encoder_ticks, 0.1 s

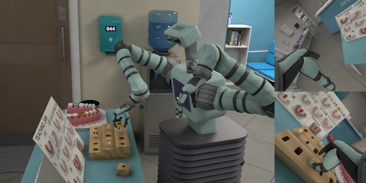R joints 126 34 -106 122 -139 89 -76, 436 -7 105, 0 0 -100, 98 -17 0, 18, tips 12 18 104, 13 60 105, 6 37 62. L joints 122 132 -67 127 139 -123 93, 318 449 360, 0 -1 -100, -86 -50 0, 81, tips 13 10 103, 18 -89 104, 3 -90 105. Torso joints 184. Base. Camera 770 1309 736, -29 -90 -32, -96 29 3
3479,2437,841,3438,465,3064,1180,18,12,18,104,13,60,105,6,37,62,3434,3546,1286,3494,3635,649,3111,81,13,10,103,18,-89,104,3,-90,105,184,0,0,2048

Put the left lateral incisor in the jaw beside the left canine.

3455,2417,823,3432,434,3058,1204,12,13,22,104,13,56,105,6,37,62,3434,3546,1286,3494,3634,649,3111,81,13,10,103,18,-89,104,3,-90,105,183,0,0,2048
